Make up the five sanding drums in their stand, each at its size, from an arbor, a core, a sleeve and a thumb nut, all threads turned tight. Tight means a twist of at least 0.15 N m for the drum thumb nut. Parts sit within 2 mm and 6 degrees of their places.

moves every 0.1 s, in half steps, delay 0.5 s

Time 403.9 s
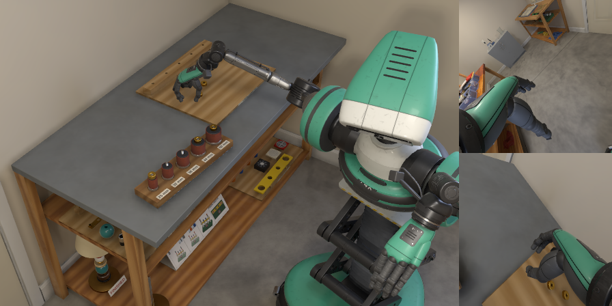C542 R464808672500600501401500512037t515521624i524573625m506573625r490541566l478539559e565791655 L592754442499600500571501570096t515512623i521394624m504394625r487393622l472396602e681750444

R524508605
R522510598502500501500
R514520568
R507528538
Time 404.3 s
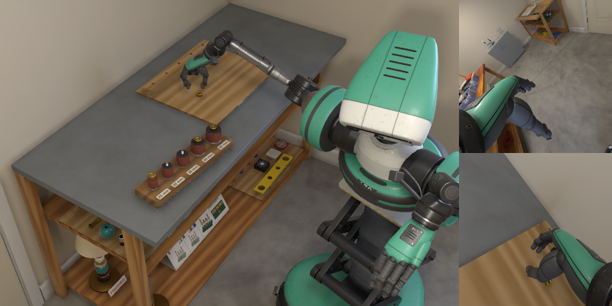C542 R469809694500600501401500512037t515521624i524573625m506573625r490541566l478539559e563789655 L592754442499600500571500570096t515512623i521394624m504394625r487393622l472396602e681750444

R502522514503500500500
hold
hold
hold
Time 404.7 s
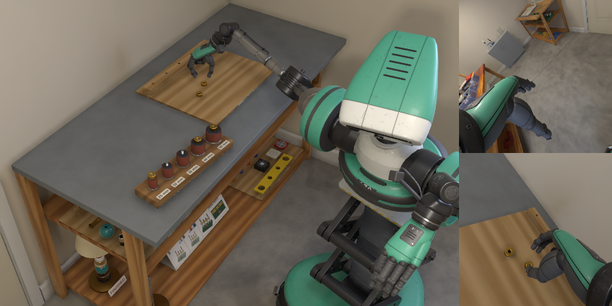C542 R474811715500600500401500511037t515521624i524573625m506573625r490541566l478539559e556781657 L592754442499600500571501570096t515512623i521394624m504394625r487393622l472396602e681750444

hold
hold
hold
R502518504
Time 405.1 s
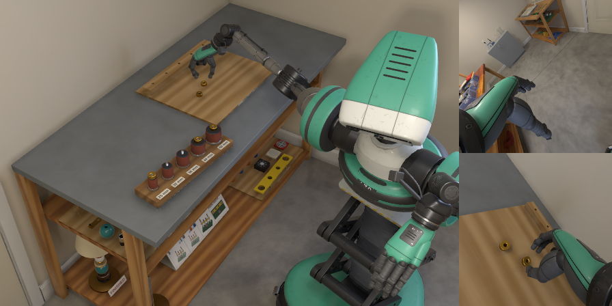C542 R474815718500600501401500510037t515521624i524573625m506573625r490541566l478539559e553780656 L592754442499600500571500570096t515512623i521394624m504394625r487393622l472396602e681750444

R504536505
R502544504
R500538500
R500522500500498500500
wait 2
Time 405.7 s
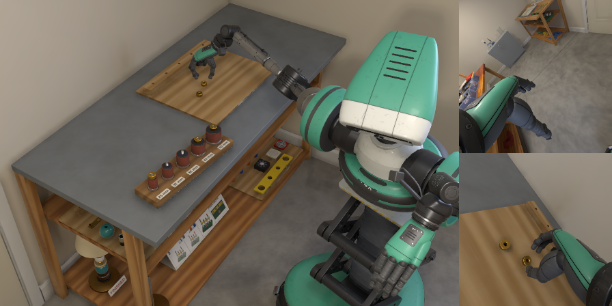C542 R474817719500600502401500510037t515521624i524573625m506573625r490541566l478539559e553780656 L592754442499600500571501570096t515512623i521394624m504394625r487393622l472396602e681750444

hold
hold
Rt500502500i500498500m500497500
Rt500505500i500496500m500495500
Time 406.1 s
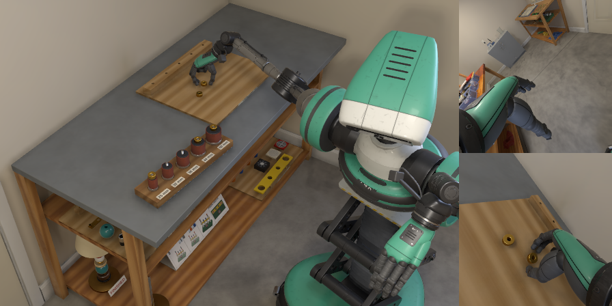C542 R474824719500600501400500510037t515521624i524573625m506573625r490541566l478539559e552783655 L591754442499600500571500570096t515512623i521394624m504394625r487393622l472396602e681750444

Ri500496500
R501500498t500504500i500496500m500495500
Rt500504500i500496500m500495500
Ri500496500m500495500
Rt500504500i500496500m500495500
Rt500504500i500496500m500495500
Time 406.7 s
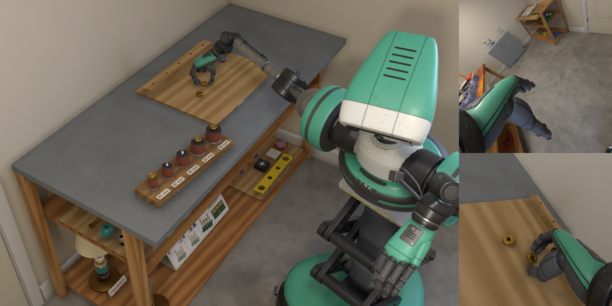C542 R474824719500600502400500510031t515524624i524571625m506569625r490541566l478539559e552782655 L592754442499600500571500570096t515512623i521394624m504394625r487393622l472396602e681750444

Rt500499500i500496500m500501500
Ri500495500m500501499
Ri499495500
Rt500507499i499499500m500496499
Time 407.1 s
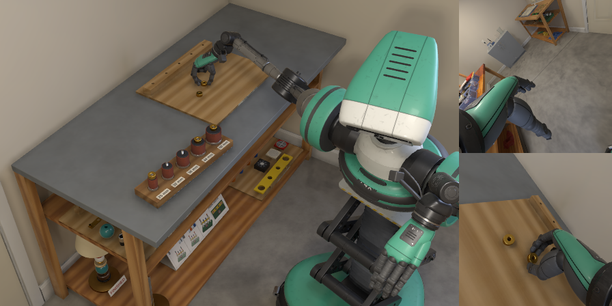C542 R474824719500600502400500510022t515528624i524566625m506564625r490541566l478539559e552783655 L592754442499600500571500570096t515512623i521394624m504394625r487393622l472396602e681750444

Rt501512498i499499499m500494499r500500497l501501498
Rt501510498i500500499m500495499
Rt501509498i500497499l501500497
Rt500509498i499496499m500495498r500500497l500500498
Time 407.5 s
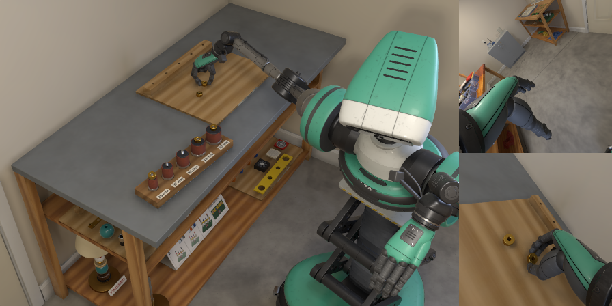C542 R474824719500600502400500510021t515526625i524562626m506564625r490541566l478539559e552783655 L592754442499600500571500570096t515512623i521394624m504394625r487393622l472396602e681750444

R500496500t500510498m500494498l500500498
R499476492r500500497l500500498
R495456476500498500500t500510497r500500497l501501498
R491456446500494500500l501501498e538512506
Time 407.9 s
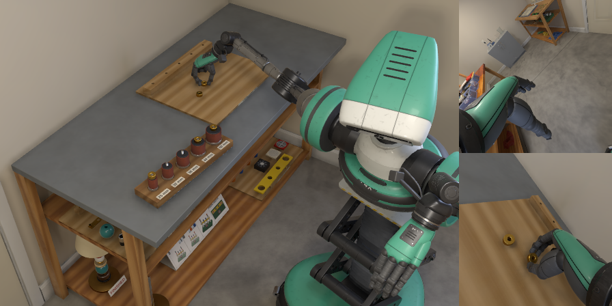C542 R474824719500600502400500510018t516529624i524563625m506562625r490541563l479540558e552783655 L592754442499600500571500570096t515512623i521394624m504394625r487393622l472396602e681750444

R487470418500488500500r500501497l500501498
R484484404500486500500
R483486402499486502500t500512497i499494498m500493497l500500498
R484486401497488500500t500513497m500492497r499501499l500501498
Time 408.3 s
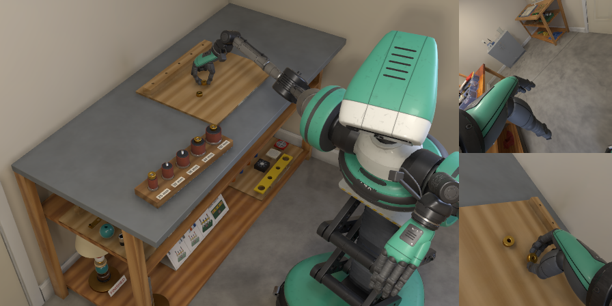C542 R474821718500600502400500510018t516529625i523562625m506562625r490540560l479539555e553783655 L591754442500600500571500570096t515512623i521394624m504394625r487393622l472396602e681750444

R484486404498488499500t500514496r499501499
R487488420498490499500m499492497
R490492443497492500500r500501499
R494496468
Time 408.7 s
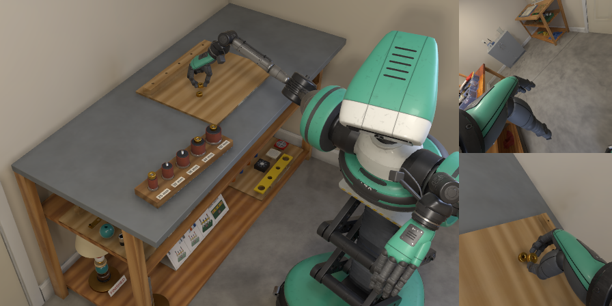C542 R471815701500600503400500502018t516529624i523562625m506562625r491541557l479541553e561787656 L592754442500600500571500570096t515512623i521394624m504394625r487393622l472396602e681750444

hold
R500498500
hold
hold
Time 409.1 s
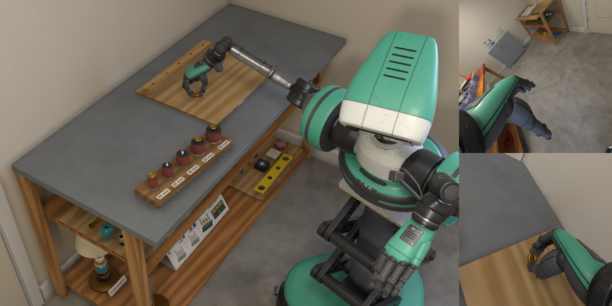C542 R469813683500600502400500494017t516530624i523562625m506562625r490542556l478542551e565792655 L592754442500600500571500570096t515512623i521394624m504394625r487393622l472396602e681750444

Rt499513496
R498496486500498500500
R494494458500494500500
R488490429500490500500
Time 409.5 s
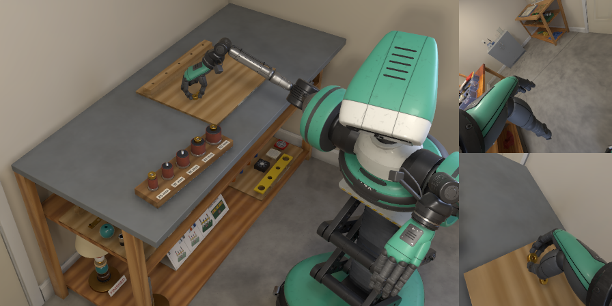C542 R468813681500600501400500493017t516530624i523562625m506562625r490543556l478542551e565792654 L592754442499600500571501570096t515512623i521394624m504394625r487393622l472396602e681750444

R485486406500488500500
R483482395500486500500
R481484391500486500500
R481484391500486500500e487496500
R483484392500486500500e482492501
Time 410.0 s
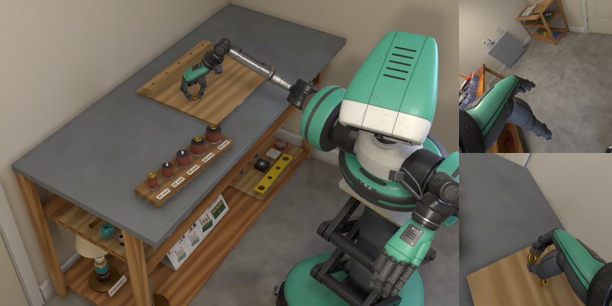C542 R468812677500600501400500491017t515530624i523562625m506562625r490543556l478542551e565793654 L592754442499600500571501570096t515512623i521394624m504394625r487393622l472396602e681750444

R483482392497486500500e474490501
R483482392497486500500
R481482391500486500500
R481484391500486500500
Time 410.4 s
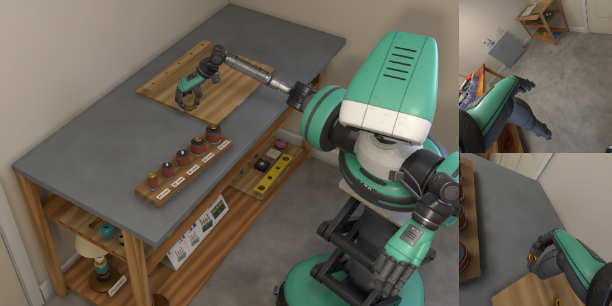C542 R465809657500600502402500482017t515530624i523562625m506562625r490543556l478542551e564794653 L592754442499600500571500570096t515512623i521394624m504394625r487393622l472396602e681750444

R483484392499486502500
R482484394497486500500
R482482394500486500500
R483482392500486500500e444466491
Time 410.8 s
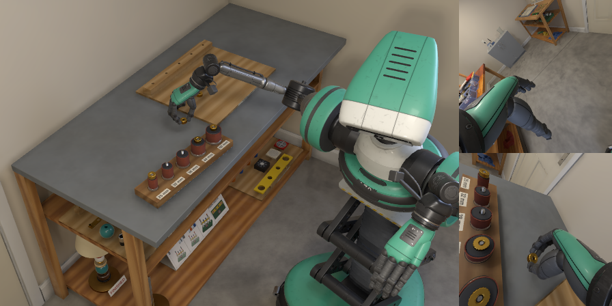C542 R461806634500600501404500473017t515530624i523562625m506562625r490543556l478542551e560792653 L592754442500600500571500570096t515512623i521394624m504394625r487393622l472396602e681750443

R483484395499486502500t499513496i500495498m500491496e446462489
R484486404497486500500
R487496423499490502500
R491512448499494502500
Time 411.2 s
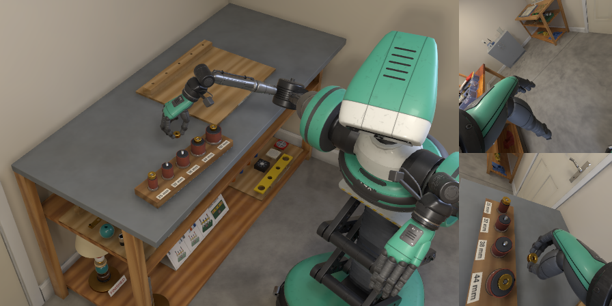C542 R458803612500600501407500463017t515530624i523562625m506562625r490543556l478542551e550789652 L592754442499600500571501570096t515512623i521394624m504394625r487393622l472396602e681750443

R496520472500496500500
R500514490t499512497i499497499m500492496
Rt499509498i499498500m500493497
hold
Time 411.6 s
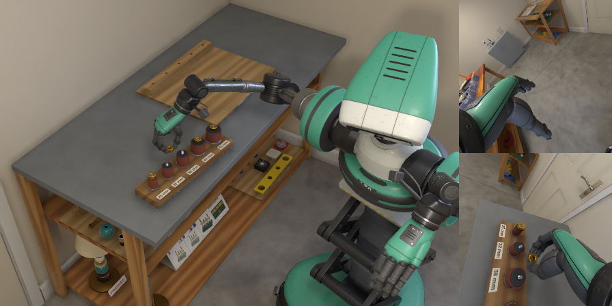C542 R454801590500600501411500454017t515529624i524561625m506562625r490543556l478542551e539782650 L592754442500600500571500570096t515512623i521394624m504394625r487393622l472396602e681750443

hold
hold
hold
hold
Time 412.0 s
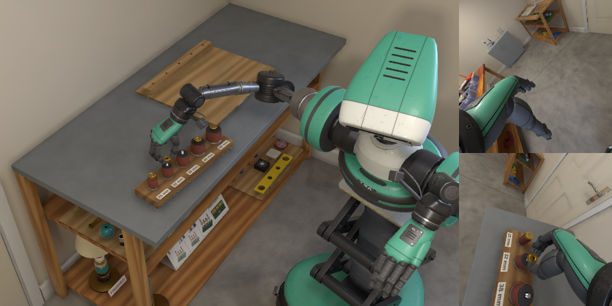C542 R453803583500600502413501451017t515529624i524561625m506562625r490543556l478542551e535780648 L591754442499600500571500570096t515512623i521394624m504394625r487393622l472396602e681750443

R498502499499500502500
R497506498498500503500
R497510498
R498512499
R500512500
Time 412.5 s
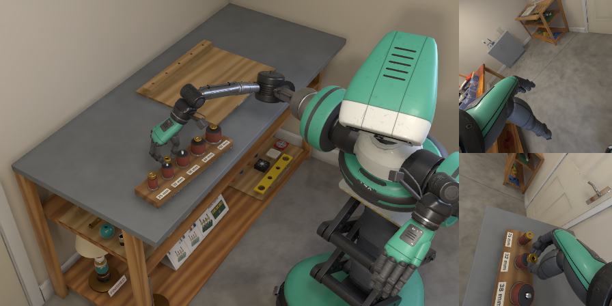C542 R453803583500600501413500451018t514528624i524562625m506562625r490543556l478542551e535780648 L591754442499600500571500570096t515512623i521394624m504394625r487393622l472396602e681750443

R502512501500502500500
R500508500500512500500
R499504502500524500500
R499504502500534500500t501512497
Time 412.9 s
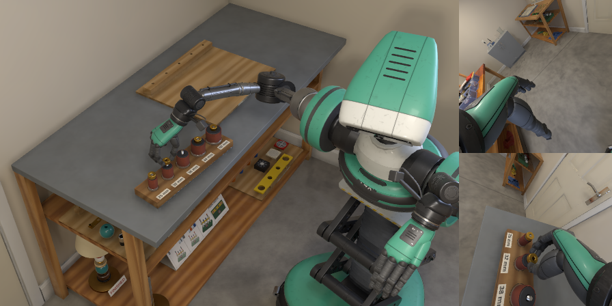C542 R452805583498600500413499451018t514528624i524562625m506562625r490543556l478542551e536780649 L591754442499600500571500570096t515512623i521394624m504394625r487393622l472396602e681750443

R499504502500538500500t502513497i500497499m499492497
R499502502500538500500t502515496i500496498m499491496
R500502500498536499500i500496499e490484497
R500502500498536499500
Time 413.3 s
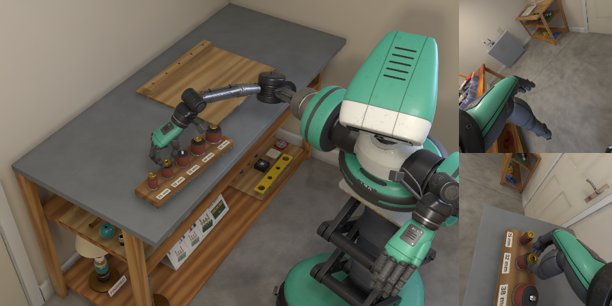C542 R453806583498600500410498456018t514528624i524561625m506561625r490543556l478542551e536781649 L592754442499600500571501570096t515512623i521394624m504394625r487393622l472396602e681750443

R500502500500536500500t501514496i499497499
R500502500500536500500
R498502499500530500500
R498502499500518500500
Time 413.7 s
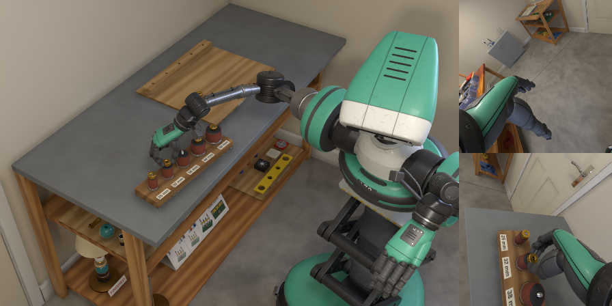C542 R453807583498600500402498480017t515529624i524561625m506561625r490543556l478542551e535780648 L592754442499600500571500570096t515512623i521394624m504394625r487393622l472396602e681750443

hold
hold
hold
hold
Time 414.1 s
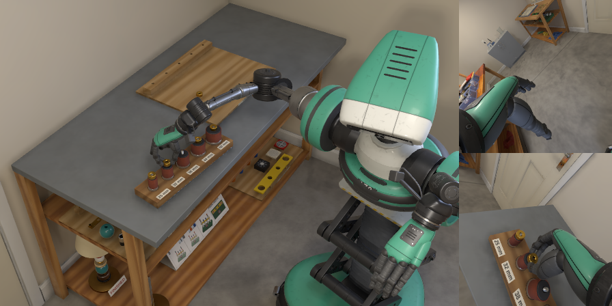C542 R453807583498600500400498505017t515529624i524561625m505561625r490543556l478542551e532777647 L592754442499600500571500570096t515512623i521394624m504394625r487393622l472396602e681749444

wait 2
R502498501501500498500t500507498i500498499m500496498
R502496501502500497500t499500500i500499500m500499500
R502496501502500497500t500499500i500501500m500501500
R501498506t500498500i500502500m500501500
R504498525t500498500i500503500m500502500
R503500540t500497500i500503500m500503500
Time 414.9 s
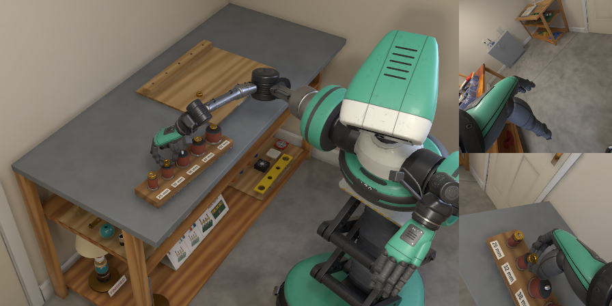C542 R453807583498600500400498510017t515529624i524561625m505561625r490543556l478542551e531776646 L592754442499600500571501570096t515512623i521394624m504394625r487393622l472396602e681749444

R488500519t500498500i500502500
R472498484i500502500m500503500r500499501l500499501
R477498453m500502500r500497503
R497500443t501501500i500502500m501502500r500498506l500498505
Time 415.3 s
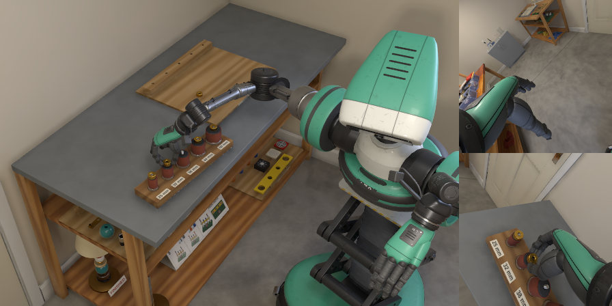C542 R453806583500600502400500510021t515527624i524563625m505563625r490543556l478542551e530776646 L591754442500600500571500570096t515512623i521394624m504394625r487393622l472396602e681749444

R521500456
R536500482t506507499
R537500520t501502500r500500502l501500502
R524500548r500500502l501499502e540528523
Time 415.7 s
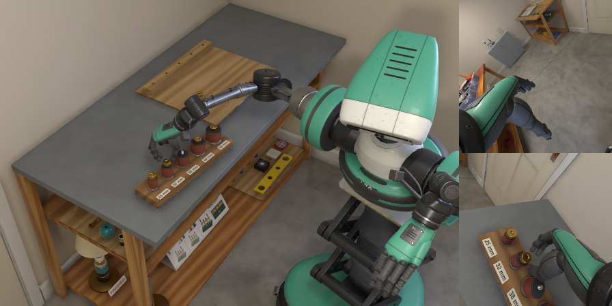C542 R451806586500600501400500510026t514525624i524566625m505566625r490542556l478541551e531776646 L592754442499600500571501570096t515512623i521394624m504394625r487393622l472396602e681749444

R503502557t499499500r500500502l501500502
R481502548m499494499r500500502l500500502
R467500518i498496500
R463500483i499498500
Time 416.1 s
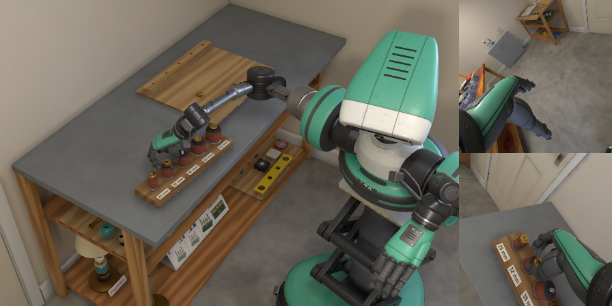C542 R453806578500600502400500510028t515525624i524568625m506568625r490540562l478539556e527774644 L591754442500600500571500570096t515512623i521394624m504394625r487393622l472396602e681749444

R477500453r500500501
R497498443m500501500l500500501
R521498456t505503500i500501500
R536500482t506506500
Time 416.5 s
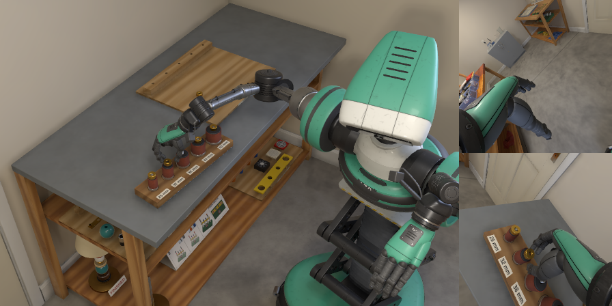C542 R454806587500600501400500510028t515525624i525570625m506568625r490540564l479539558e534778648 L592754442499600500571500570096t515512623i521394624m504394625r487393622l472396602e681750444

R537500520t502502500
R524498548t500501500l501500500
R503502557e536522519
R483502547m499494498
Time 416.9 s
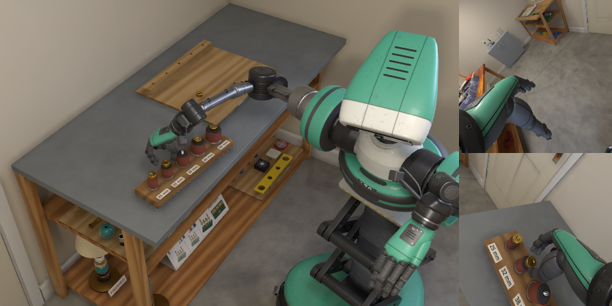C542 R450806581500600502400500510032t511521624i524568625m506568625r490540565l478539559e527773645 L592754442499600500571501570096t515512623i521394624m504394625r487393622l472396602e681750444

R468502516i499496499m500497499
R462498481i500498500m500499500
R475498454
R497500443
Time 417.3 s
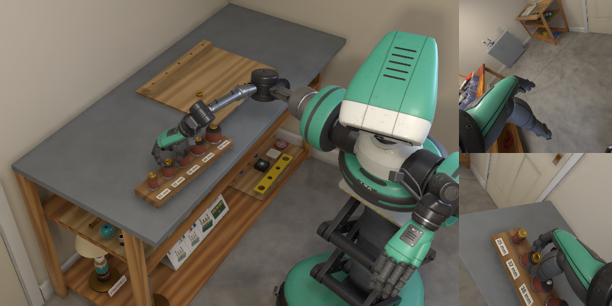C542 R456806582499600501400499510030t516526624i524569625m507574626r490540565l478539559e532777647 L591754442500600500571500570096t515512623i521394624m504394625r487393622l472396602e681750444

R521500456t505503500
R536500482t506506500
R537500520t501502500
R525500546r500500501
